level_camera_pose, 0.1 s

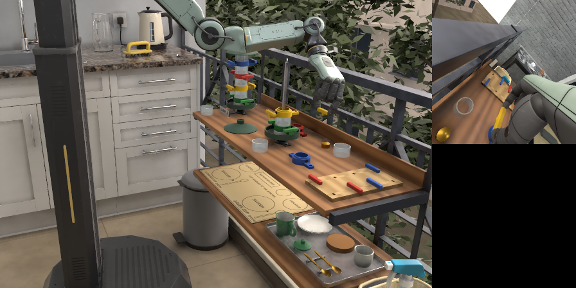R 355 405 1397, -15 99 -7, 40 -1 -92, 32, tips 19 21 149, 19 90 150, 8 54 76, -13 52 67. Base. Camera 570, 0 36 93, 100 -1 0
R589601599485599493540499408032t500500500i500500500m500500500r500500500 B500500500

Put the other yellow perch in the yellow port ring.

R585600612484599494539500408017t501520496i503480496
